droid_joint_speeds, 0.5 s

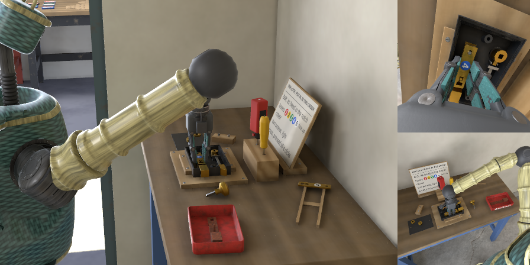R joints 135 35 52 120 -61 -67 -1, 607 -96 52, 1 1 -100, 93 -38 0, 24. Torso joints 465. Base. Camera -382 -1690 852, 49 79 -36, 85 -53 0

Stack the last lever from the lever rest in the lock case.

[0.01, -0.01, 0.00, -0.01, 0.02, -0.02, -0.01, 0.65, 0.000, 0.000, 0.000, 0.000]
